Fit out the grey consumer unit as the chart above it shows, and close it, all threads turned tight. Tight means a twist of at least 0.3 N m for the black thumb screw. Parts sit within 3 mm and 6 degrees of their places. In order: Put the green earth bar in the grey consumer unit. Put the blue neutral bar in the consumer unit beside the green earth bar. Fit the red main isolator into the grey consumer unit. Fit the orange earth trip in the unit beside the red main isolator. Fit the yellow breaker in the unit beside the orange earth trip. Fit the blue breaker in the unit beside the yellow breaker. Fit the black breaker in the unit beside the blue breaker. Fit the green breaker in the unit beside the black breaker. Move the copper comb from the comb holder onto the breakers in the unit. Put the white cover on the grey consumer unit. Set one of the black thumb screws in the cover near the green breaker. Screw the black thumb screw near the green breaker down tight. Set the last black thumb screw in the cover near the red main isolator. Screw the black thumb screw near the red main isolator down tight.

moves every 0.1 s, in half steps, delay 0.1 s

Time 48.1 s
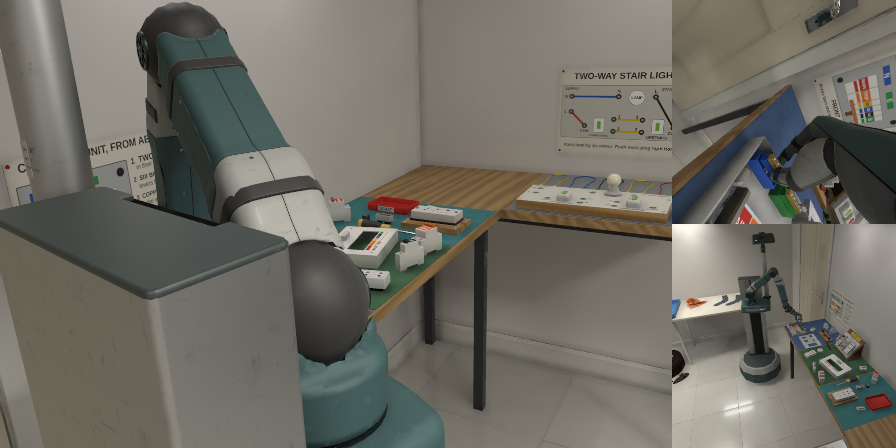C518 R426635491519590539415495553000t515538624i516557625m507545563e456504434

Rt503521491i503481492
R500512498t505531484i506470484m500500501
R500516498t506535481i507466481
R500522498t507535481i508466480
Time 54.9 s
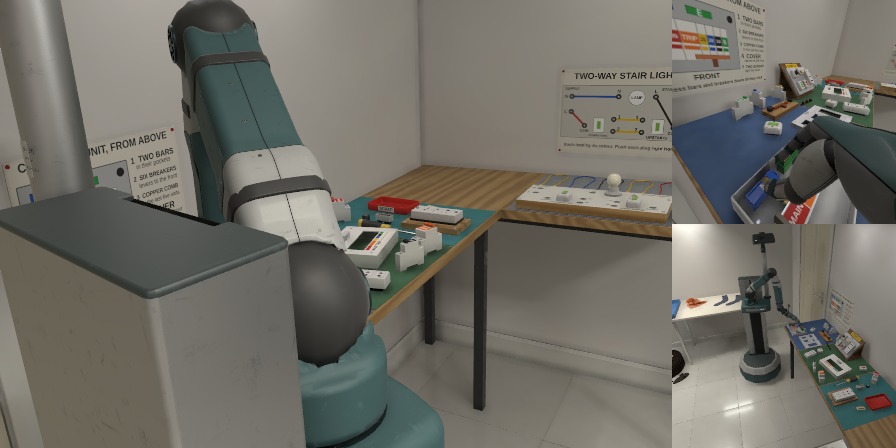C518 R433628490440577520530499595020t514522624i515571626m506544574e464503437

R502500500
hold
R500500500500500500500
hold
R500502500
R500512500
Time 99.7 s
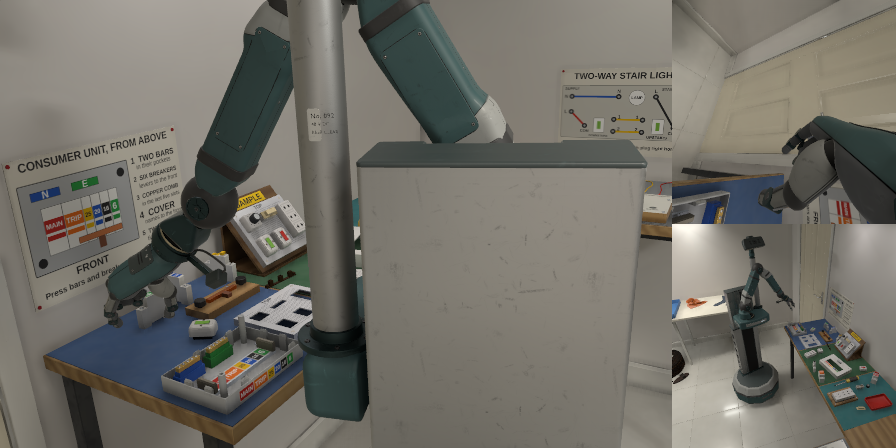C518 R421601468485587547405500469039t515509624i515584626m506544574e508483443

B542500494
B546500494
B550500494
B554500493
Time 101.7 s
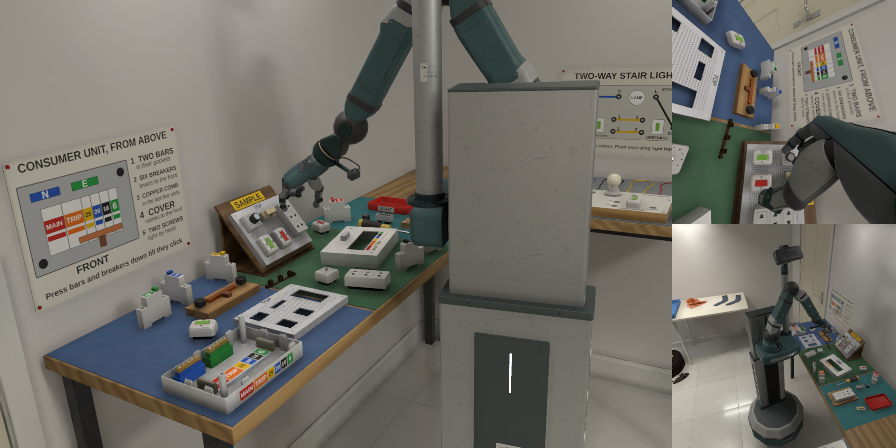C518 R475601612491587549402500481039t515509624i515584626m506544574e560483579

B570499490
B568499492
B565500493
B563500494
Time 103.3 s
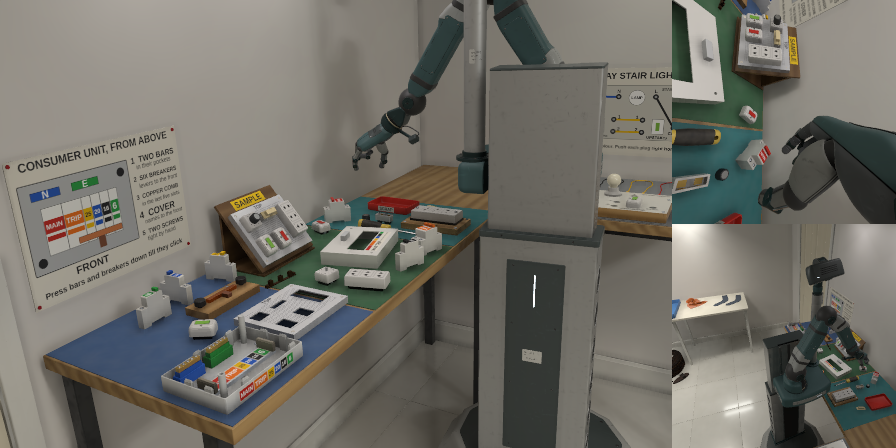C518 R519601701494587549401500488039t515509624i515584626m506544574e598483658

B510500498
hold
hold
hold
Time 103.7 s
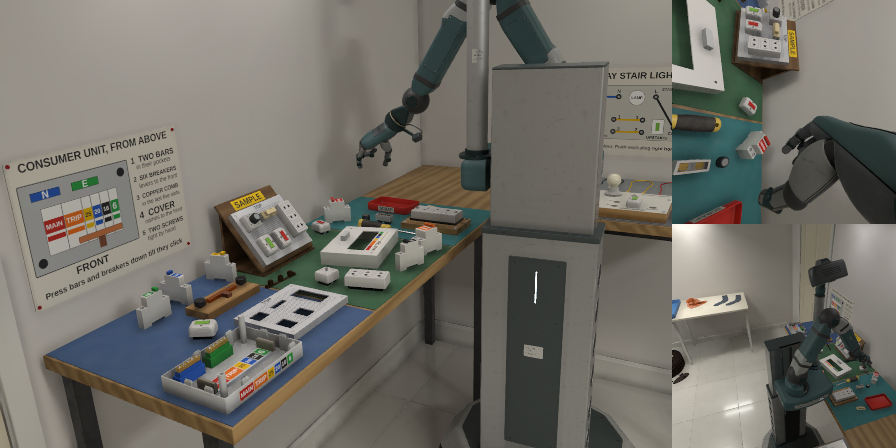C518 R521601704494587549401500488039t515509624i515584626m506544574e600483661

hold
hold
hold
hold
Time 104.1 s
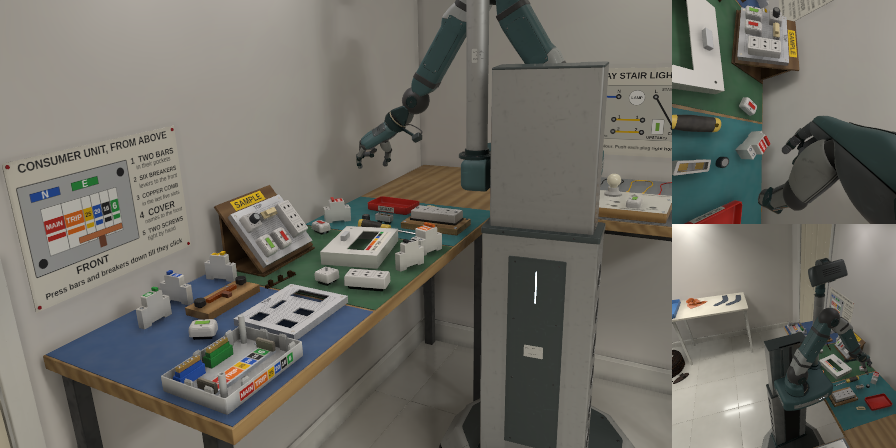C518 R520601704494587549401500488039t515509624i515584626m506544574e600483660

R482514505
R461530512
R436550517498498500500
R416562522
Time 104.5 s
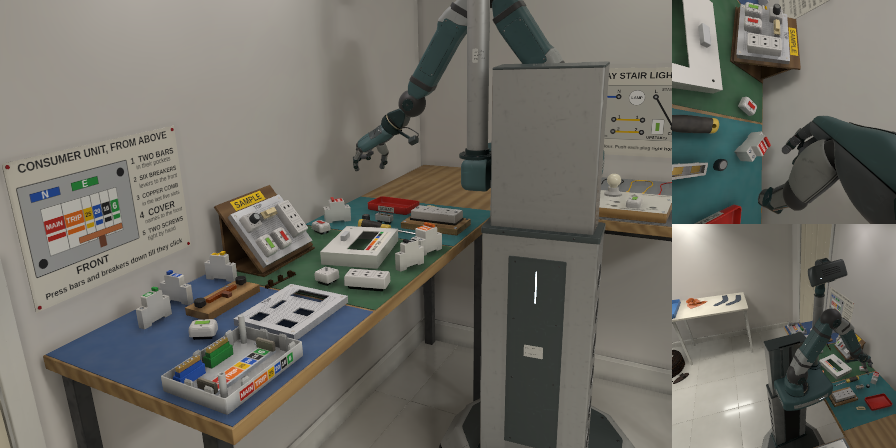C518 R517604705494587549401500488039t515509624i515584626m506544574e595486662

R408568521498498502500
R410568519
R427556512500498502500
R449538507500498502500
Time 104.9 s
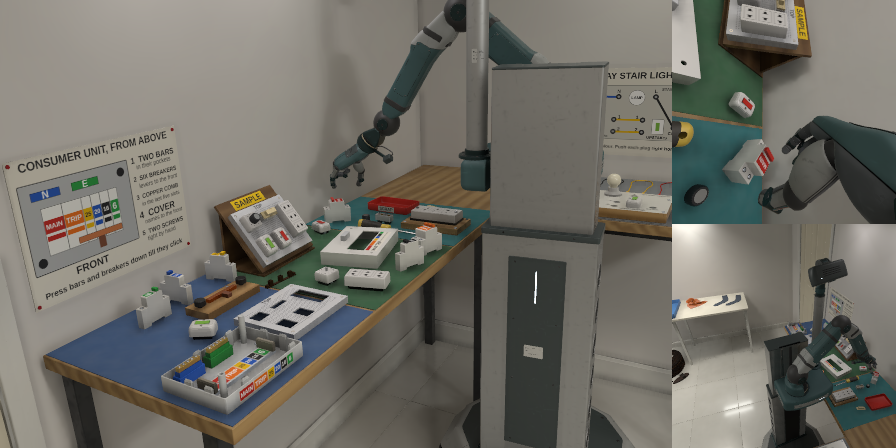C518 R496620710494588547401500487039t515509624i515584626m506544574e576504670

R474518502
hold
hold
R500498498
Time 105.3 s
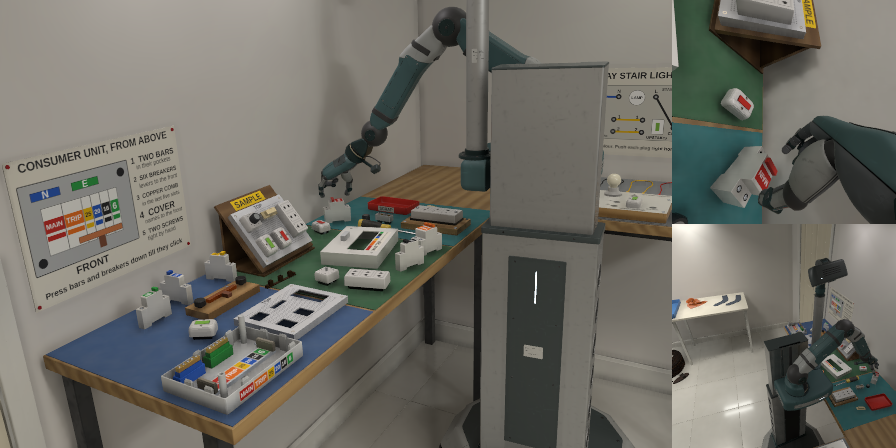C518 R491623711493588547401499486039t515509624i515584626m506544574e573507670

hold
hold
R505500507504496499500
R508500513508494499500
R505500509506496499500
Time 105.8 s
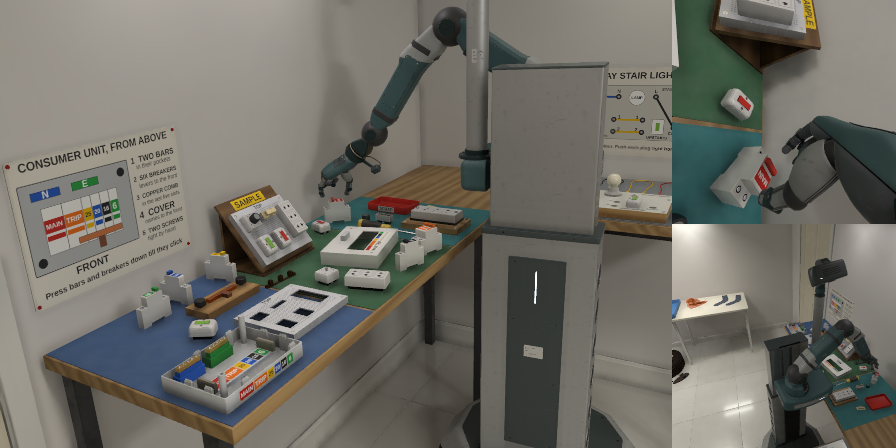C518 R491623711492587549401499485039t515509624i515584626m506544574e573507671

hold
R500508500
R500518500
R500528500
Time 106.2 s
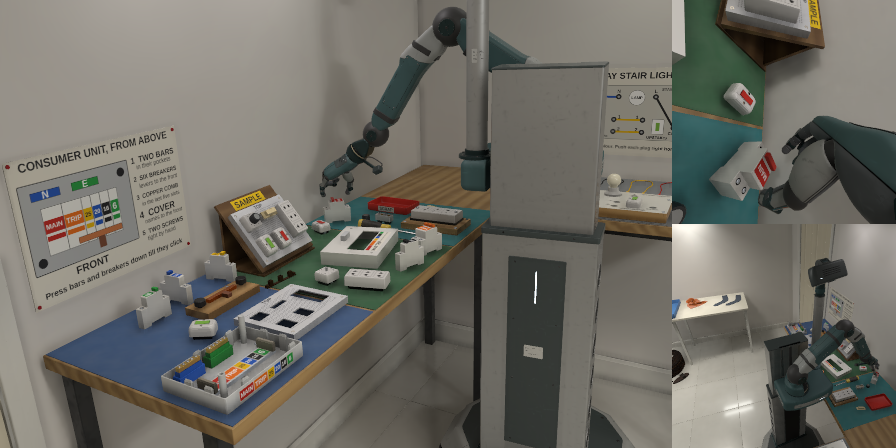C518 R492625713492586551401500484039t515509624i515584626m506544574e573508671

R500530500
R500524500
R500516500t500505500i500496500
R502510500
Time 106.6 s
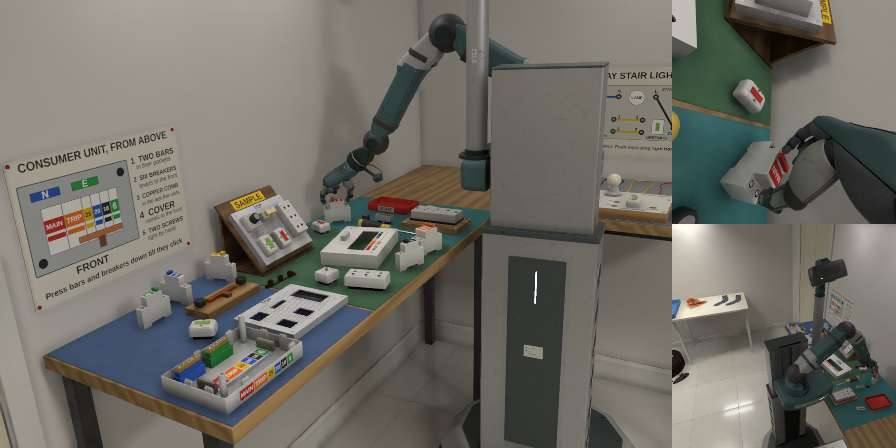C518 R491630713492586551401500484039t515509624i515584626m506544574e571511672

Rt500505500i500496500
Rt500504500i500495500
R500498500t500503500i500495500
Rt500503500i500495500
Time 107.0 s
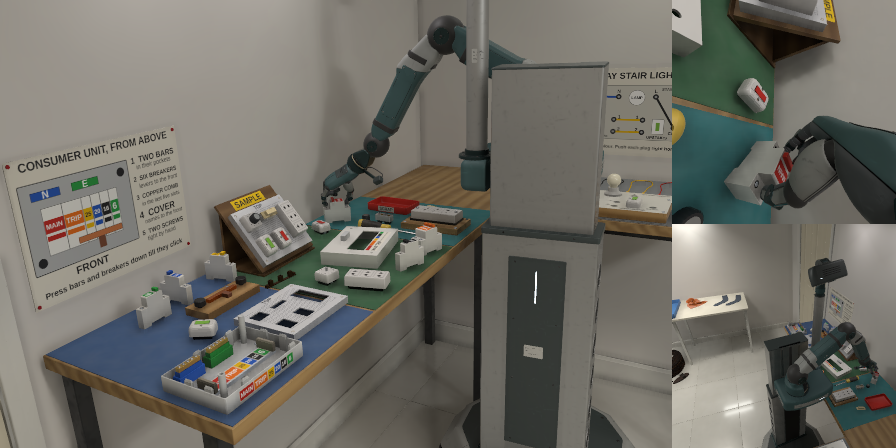C518 R492631713492586551401500484031t515515624i515579626m506544574e570512673

Rt500504500i500494500
Rt500504500i500497500
Rt500505499i500494499
Rt501517496i502481495m500500497
Rt502529492i504470490
Rt503533490i505467488m500500497
Rt503534489i505467488m500500497
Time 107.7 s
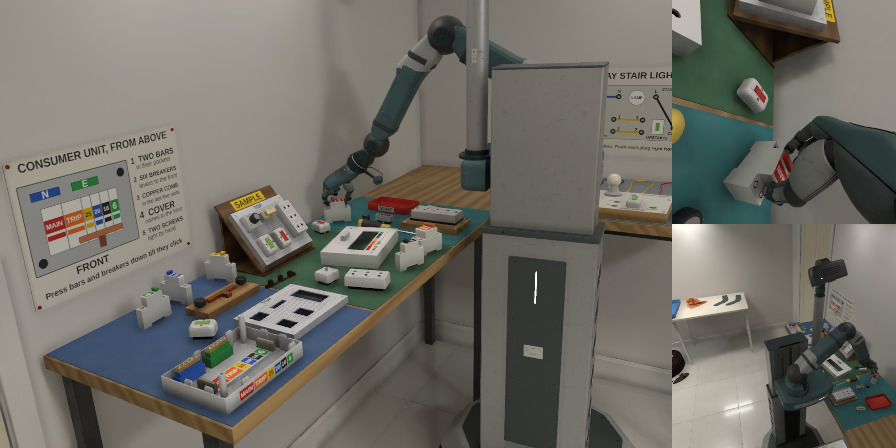C518 R492631713492586551401500484024t515519624i516572625m506544572e570512673

Rm500500497
Rm500500497
Rt504534489i494468488m500500497
hold
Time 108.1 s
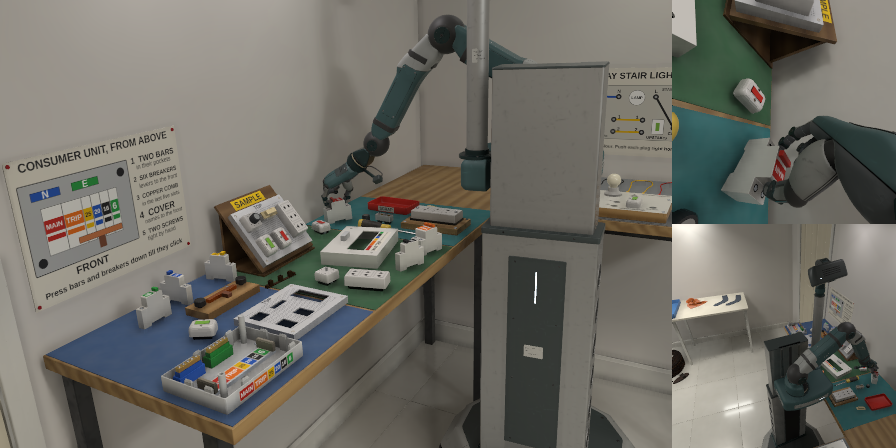C518 R491630713491586551401499484023t514519624i527571625m506544568e571512672

R504502499t507534489m500500497
R503476504
R501442504
R503406504498502498500t507534489m500501498
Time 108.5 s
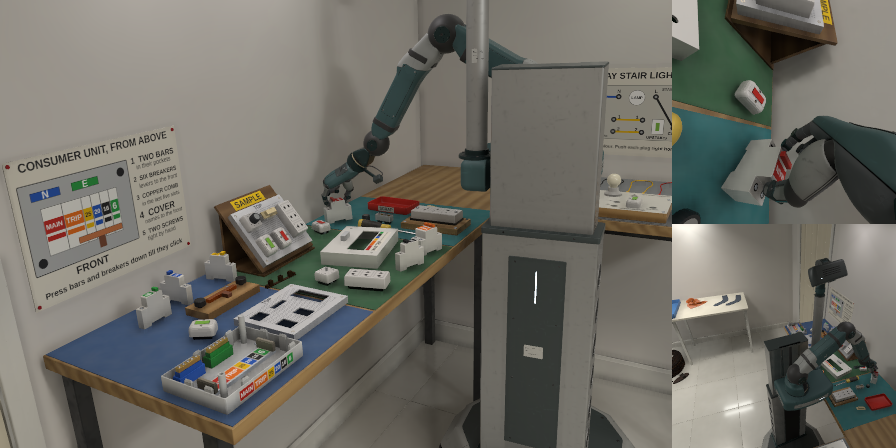C518 R491627713491586551401500484023t515519624i522572625m506544565e573508671

R507386503496506499500
R511402508488512498500
R516434512479520497500
R519466518473530494500
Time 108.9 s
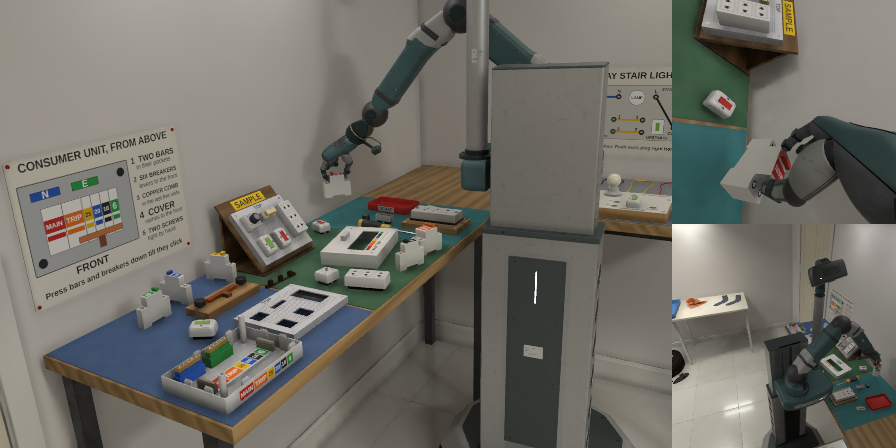C518 R493606713496589545400500490024t518519624i522572625m506545563e582497668

R523486523467538493500
R530496526460548492500t506534489
R536500529458556492500
R543500530456564490500
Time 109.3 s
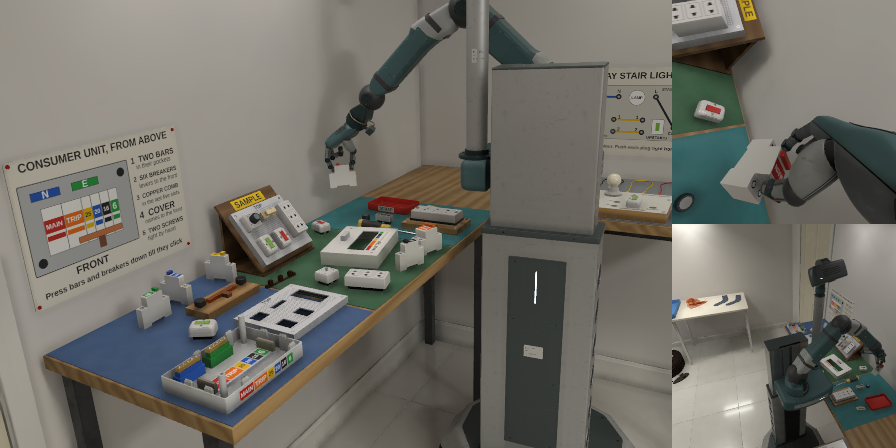C518 R499604717511598519402508521024t520519624i521572625m506545563e584497672

R547498532454572486500
R549498533453580484500
R553500535455586484500
R557502532459590480500
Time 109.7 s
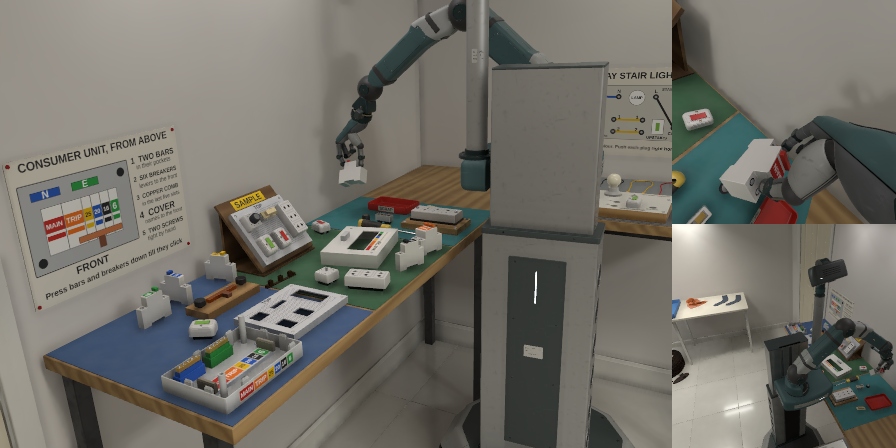C518 R510604723520595475429531563024t521519624i521572625m506545563e585500678

R561502530460594477500
R564502527464596473500
R564502525469596468500
R564502521473596466500
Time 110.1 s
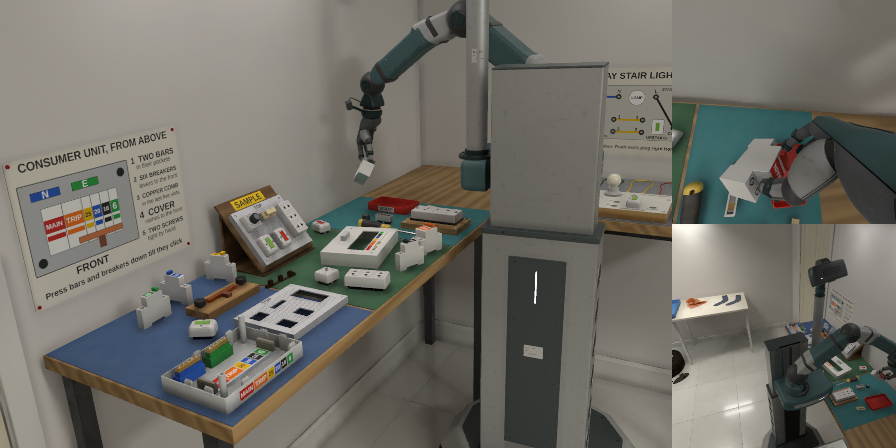C518 R522604728506580441492560580024t521519624i521572625m506545563e586505686

R563502515478594461500
R560500512482590458500
R558500508485586454500
R553498505489580453500
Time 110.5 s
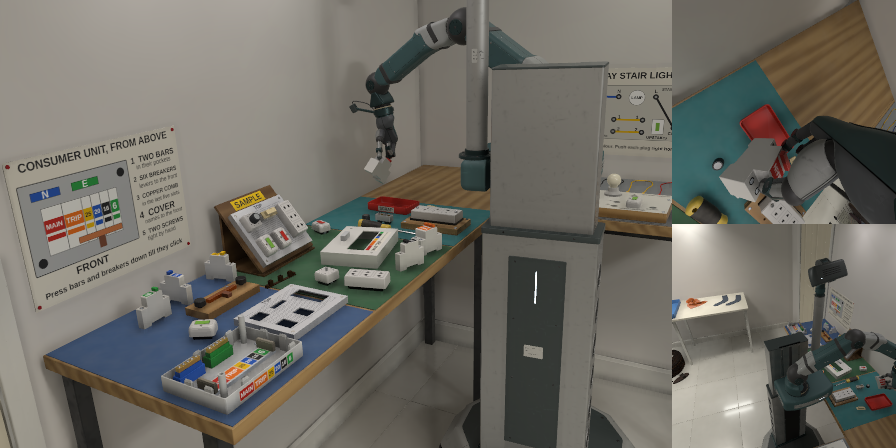C518 R533604731485573433552563557024t522519624i521572625m506545563e586508691

R549498503493572451500
R545498502495564452500
R540500500497556454500
R534500499498548456500
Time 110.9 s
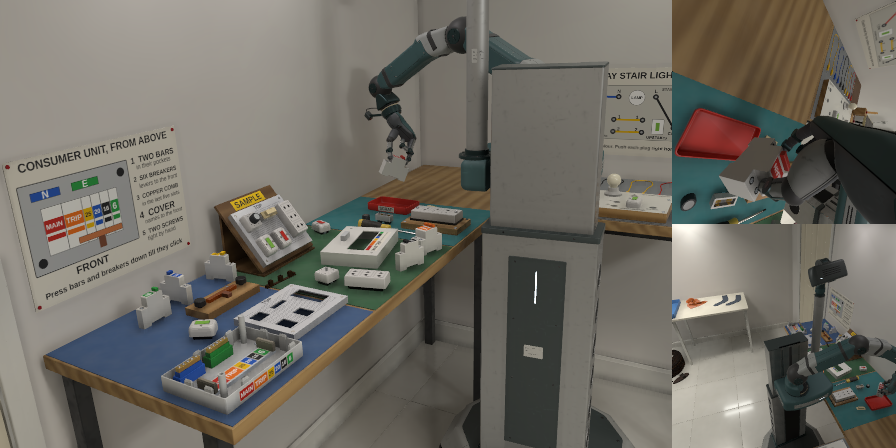C518 R544604733476577441591539513024t522519624i521572625m506545563e586514697

R530498498500540460500
R524498499501532465500
R518498499502526471500
R512500500501518480500
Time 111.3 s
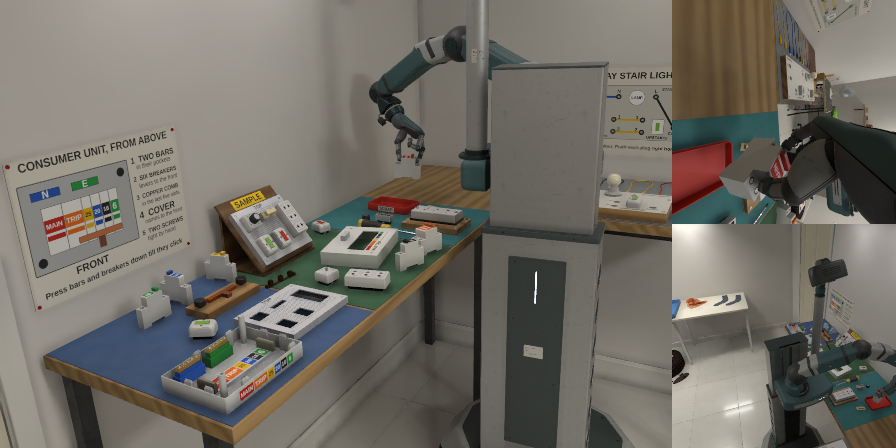C518 R552604733483584449598507480024t522519624i521572625m506545563e585521701

R508500499500510488500
R504498497499504494500t501534489
hold
hold
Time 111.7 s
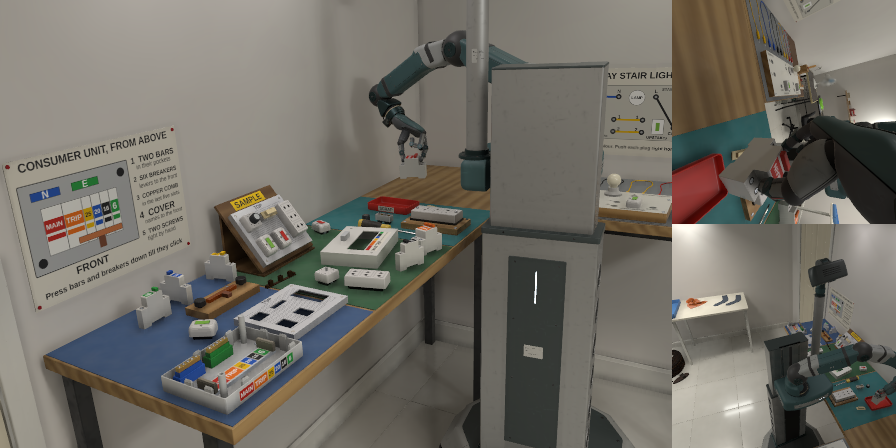C518 R554604733487586450596499473024t522519624i521572625m506545563e585523701

hold
B497500501
B489500505
B477500510
